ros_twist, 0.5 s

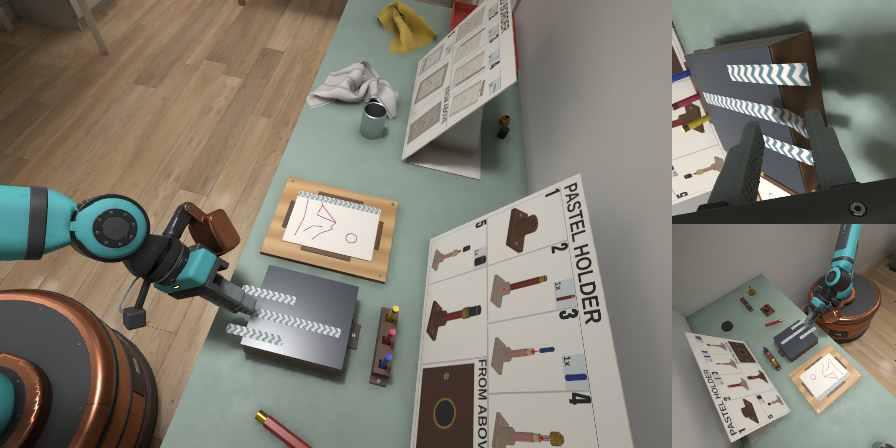R 576 279 70, 71 4 -71, -71 -3 -71, 32. Camera 735 85 662, -8 55 -83, 96 27 9

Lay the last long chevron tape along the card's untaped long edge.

twist: {linear: {x: 0.000, y: 0.000, z: 0.002}, angular: {x: 0.00, y: 0.00, z: 0.00}}
gripper: {position: 0.000}
